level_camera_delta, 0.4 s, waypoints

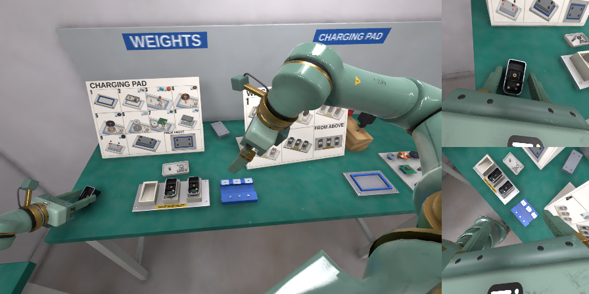R 52 307 307, -33 91 23, 41 -8 91, 110. L -449 542 321, 25 58 78, 95 0 -30, 54. Base. Head -29 44. Camera 576, 0 70 71, 100 0 0

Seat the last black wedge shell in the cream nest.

R500500500500500500500 L501503500500500500460 B500500500 E500500
